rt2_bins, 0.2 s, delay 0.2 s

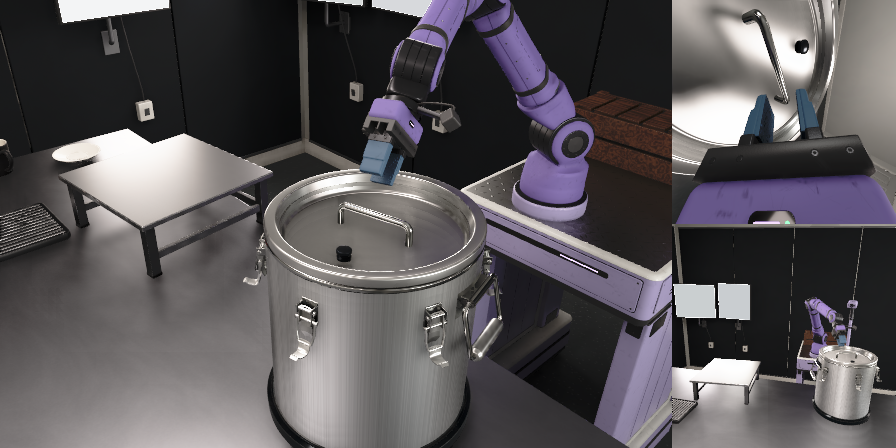R 1001 48 427, 66 23 -71, 71 11 70, 30. Camera 1640 681 850, -57 -65 -50, -75 66 0

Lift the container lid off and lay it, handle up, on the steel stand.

0 128 131 128 126 125 130 168
